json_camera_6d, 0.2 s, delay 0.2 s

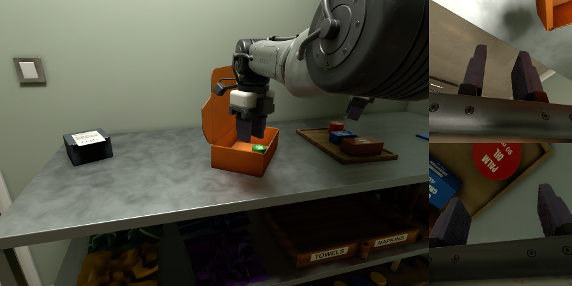R 539 -115 958, -16 89 43, 39 -34 85, 82. L 85 -22 583, 0 93 37, 80 -22 55, 33. Base. Camera 347, 0 -93 -37
{"right": {"position": [0.539, -0.115, 0.958], "rotation": [-0.904, -0.309, 0.295, 0.395, -0.339, 0.854], "gripper": 0.082}, "left": {"position": [0.085, -0.022, 0.583], "rotation": [-0.594, -0.303, 0.746, 0.805, -0.221, 0.551], "gripper": 0.033}, "base": [0.000, 0.000, 0.000]}

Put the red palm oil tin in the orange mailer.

{"right": {"position": [0.510, -0.085, 0.986], "rotation": [-0.904, -0.309, 0.296, 0.396, -0.340, 0.853], "gripper": 0.069}, "left": {"position": [0.086, -0.022, 0.583], "rotation": [-0.594, -0.303, 0.746, 0.805, -0.221, 0.551], "gripper": 0.033}, "base": [0.000, 0.000, 0.000]}
